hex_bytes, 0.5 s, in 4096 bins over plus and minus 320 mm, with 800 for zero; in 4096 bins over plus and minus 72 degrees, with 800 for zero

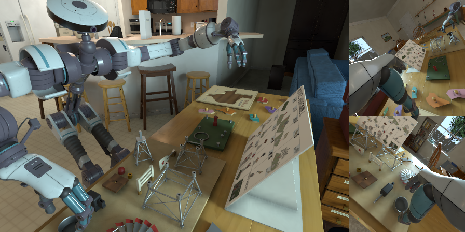R -265 415 334, 1 100 0, 95 -1 -32, 80, tips 21 8 153, 34 108 155, 9 108 154. L 319 234 1101, 3 96 -29, -13 29 95, 119, tips 21 14 152, 30 -130 154, 6 -130 154. Camera 491, -1 44 90, 100 2 0

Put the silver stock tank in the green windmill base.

8017F98AD8008008006E78008318008007E08008007DF800800801800800800800000800800800800800800800800800
